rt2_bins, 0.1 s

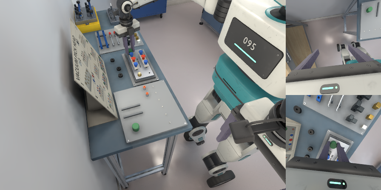R 417 -498 39, 0 0 -100, -96 -29 0, 29. L 340 275 249, 0 0 -100, 0 -100 0, 128. Base. Camera 568 323 653, -16 -60 -78, -95 30 -4

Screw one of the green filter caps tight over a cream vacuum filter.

0 128 128 128 128 129 85 213 128 128 128 128 128 128 0 128 128 128
